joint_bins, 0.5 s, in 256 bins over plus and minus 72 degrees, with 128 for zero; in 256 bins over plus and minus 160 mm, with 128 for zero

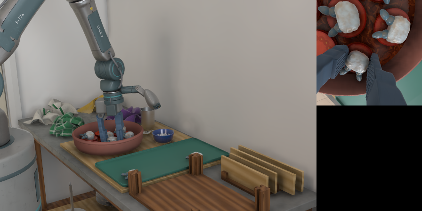R joints -21 37 122 -9 20 149, 464 149 55, 5 -4 -100, 86 -50 6, 37. Torso joints 232. Base. Camera 49 -1374 622, 33 90 -28, 93 -36 -4

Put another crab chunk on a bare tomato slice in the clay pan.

128 128 129 129 127 126 101 128 128 128 128
